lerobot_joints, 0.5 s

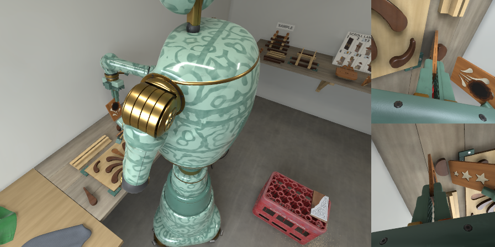R joints 39 6 -22 71 73 -129 -13, 508 -144 975, -3 15 -99, -99 15 5, 5. L joints 12 10 -57 94 9 -65 -22, 392 -28 890, 59 -31 -74, 76 -11 65, 5. Torso joints 489. Base. Camera -159 528 1667, 25 -66 -71, -93 -38 3
{"right_j1.pos": 38.9, "right_j2.pos": 5.7, "right_j3.pos": -22.2, "right_j4.pos": 71.3, "right_j5.pos": 73.3, "right_j6.pos": -129.1, "right_j7.pos": -13.4, "right_grip.pos": 5, "left_j1.pos": 12.4, "left_j2.pos": 10.5, "left_j3.pos": -56.9, "left_j4.pos": 94.4, "left_j5.pos": 9.1, "left_j6.pos": -65.1, "left_j7.pos": -21.6, "left_grip.pos": 5, "t1.pos": 489.0, "forward.pos": 0.0, "left.pos": 0.0, "turn_left.pos": 0.0}

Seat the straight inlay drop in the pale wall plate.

{"right_j1.pos": 39.0, "right_j2.pos": 5.7, "right_j3.pos": -22.1, "right_j4.pos": 71.2, "right_j5.pos": 73.3, "right_j6.pos": -129.1, "right_j7.pos": -13.4, "right_grip.pos": 0, "left_j1.pos": 14.2, "left_j2.pos": 8.6, "left_j3.pos": -53.2, "left_j4.pos": 99.3, "left_j5.pos": 22.7, "left_j6.pos": -79.4, "left_j7.pos": -23.5, "left_grip.pos": 0, "t1.pos": 489.0, "forward.pos": -0.1, "left.pos": -0.1, "turn_left.pos": 0.0}
